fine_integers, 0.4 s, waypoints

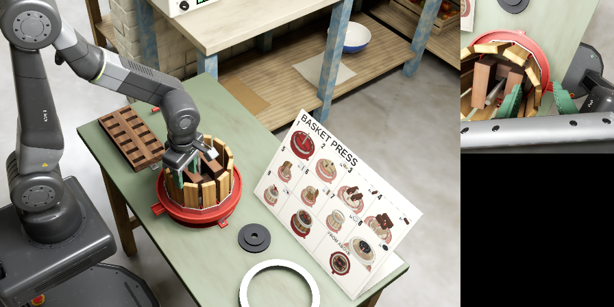R 380 -143 207, 0 1 -100, -92 -39 0, 48. Base. Camera -5 -865 1210, 39 54 -75, 82 -58 1
38007,-14258,20690,-26143,17306,29,4793,0,0,0

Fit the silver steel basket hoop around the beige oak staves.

42710,-27247,18227,-29566,10475,26,4793,-7,-4,0
